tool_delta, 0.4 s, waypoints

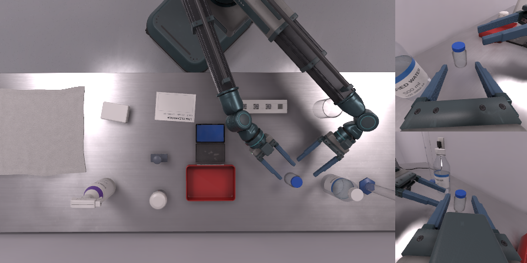R 300 1001 -141, 70 22 -68, -70 1 -71, 53. L 397 1045 -134, -62 41 -67, -74 0 68, 69. Camera 1108, 0 100 -1, 100 0 0

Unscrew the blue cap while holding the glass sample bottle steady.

R498499503498499500497 L496500512501496499500
